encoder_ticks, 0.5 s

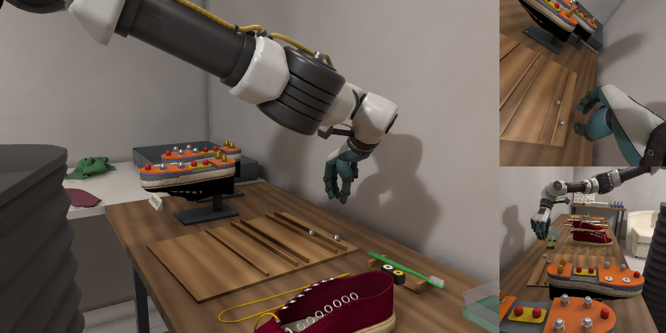R joints 10 63 61 87 -58 -46, 397 -651 124, 0 0 -100, 98 20 0, 22, tips 15 28 124, 24 65 125, 7 66 125, -10 40 66, -22 39 60. Torso joints 417. Base. Camera -496 -360 418, 97 -9 -24, -10 -100 -1
2161,2766,2736,3043,1392,1521,22,15,28,124,24,65,125,7,66,125,-10,40,66,-22,39,60,417,0,0,2048

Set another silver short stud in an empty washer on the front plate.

2152,2775,2744,3062,1403,1520,22,15,29,124,24,65,125,7,66,125,-10,40,66,-21,39,60,367,0,0,2048
